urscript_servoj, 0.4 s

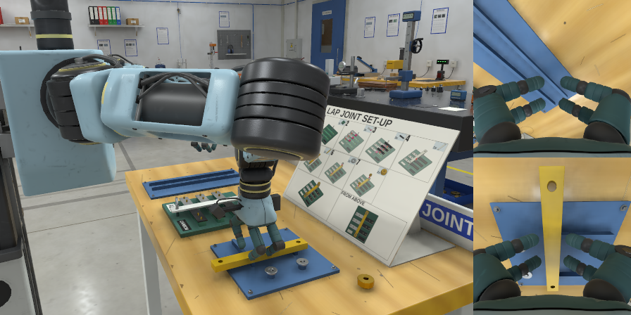R joints 97 62 -120 130 76 -69 -15, 347 -210 28, 0 0 -100, 9 100 0, 32, tips 19 -24 109, 19 24 109, -19 24 109, -19 -24 109. L joints 98 63 -110 90 -86 78 70, 499 362 87, 0 0 -100, 73 68 0, 19, tips 19 18 109, 19 -17 109, -19 -17 109, -19 17 109. Torso joints 672. Base. Camera 6 -778 425, 45 85 -28, 88 -48 -2
servoj([1.6843, 1.0744, -2.1007, 2.2632, 1.3302, -1.2078, -0.2651]) # right
rq_move(182) # right
set_thumb([0.019, -0.024, 0.109]) # right
set_index([0.019, 0.024, 0.109]) # right
set_middle([-0.019, 0.024, 0.109]) # right
set_ring([-0.019, -0.024, 0.109]) # right
servoj([1.7119, 1.1006, -1.9120, 1.5776, -1.5083, 1.3573, 1.2135]) # left
rq_move(213) # left
set_thumb([0.019, 0.018, 0.109]) # left
set_index([0.019, -0.017, 0.109]) # left
set_middle([-0.019, -0.017, 0.109]) # left
set_ring([-0.019, 0.017, 0.109]) # left
set_torso([0.672])
set_base([0.000, 0.000, 0.0000])

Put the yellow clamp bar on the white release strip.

servoj([1.6490, 1.0543, -2.1144, 2.2380, 1.2877, -1.1805, -0.2528]) # right
rq_move(211) # right
set_thumb([0.019, -0.017, 0.107]) # right
set_index([0.019, 0.017, 0.106]) # right
set_middle([-0.019, 0.017, 0.106]) # right
set_ring([-0.019, -0.017, 0.106]) # right
rq_move(212) # left
set_thumb([0.019, 0.017, 0.109]) # left
set_base([0.000, 0.000, 0.0002])
